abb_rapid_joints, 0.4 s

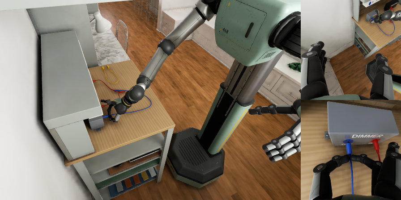R joints 40 13 -61 65 2 -65 142, 721 -119 27, 63 -24 -74, -5 -96 27, 1, tips 0 -12 130, 23 93 137, 0 7 131, -23 93 137. L joints 111 120 -80 140 -68 19 172, 386 404 414, 65 -34 -68, -56 -82 -13, 126, tips 0 76 145, 23 -74 147, 0 -74 147, -23 -74 147. Torso joints 923. Base. Camera 788 517 783, -32 -63 -71, -91 41 5
T_ROB_R: MoveAbsJ [39.8,13.3,-61.1,65.3,2.3,-65.3,141.7], vmax, fine, tool0;
T_ROB_R: g_MoveTo 1.0;
T_ROB_R: Set_thumb [0.0,-11.7,130.1];
T_ROB_R: Set_index [23.0,93.5,136.9];
T_ROB_R: Set_middle [0.0,6.9,131.3];
T_ROB_R: Set_ring [-23.0,93.4,136.9];
T_ROB_L: MoveAbsJ [111.0,120.2,-79.5,139.9,-67.8,18.5,172.3], vmax, fine, tool0;
T_ROB_L: g_MoveTo 126.1;
T_ROB_L: Set_thumb [0.0,75.8,144.9];
T_ROB_L: Set_index [23.0,-74.1,146.5];
T_ROB_L: Set_middle [0.0,-74.1,146.5];
T_ROB_L: Set_ring [-23.0,-74.1,146.5];
Set_torso [922.5];
Set_base [0.0,0.0,0.0];

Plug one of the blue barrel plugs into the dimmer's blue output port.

T_ROB_R: MoveAbsJ [40.8,13.1,-61.7,64.0,0.4,-64.8,143.8], vmax, fine, tool0;
T_ROB_R: g_MoveTo 0.0;
T_ROB_R: Set_thumb [0.0,8.1,114.8];
T_ROB_R: Set_index [23.0,85.5,141.6];
T_ROB_R: Set_middle [0.0,-21.8,106.0];
T_ROB_R: Set_ring [-23.0,85.4,141.6];
T_ROB_L: MoveAbsJ [111.0,120.1,-79.7,139.8,-67.7,18.4,172.3], vmax, fine, tool0;
Set_base [0.2,0.0,0.0];
